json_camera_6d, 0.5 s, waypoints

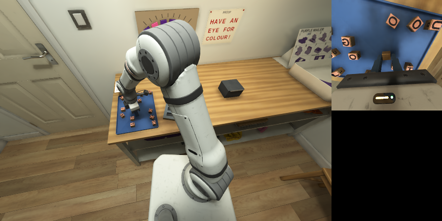R -187 14 721, 0 59 81, 45 72 -52, 27. Camera 620, 0 -59 -80
{"arm": {"position": [-0.187, 0.014, 0.721], "rotation": [0.892, -0.364, 0.268, 0.452, 0.722, -0.524], "gripper": 0.027}}

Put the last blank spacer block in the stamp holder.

{"arm": {"position": [-0.186, 0.006, 0.712], "rotation": [0.887, -0.373, 0.271, 0.461, 0.717, -0.522], "gripper": 0.000}}
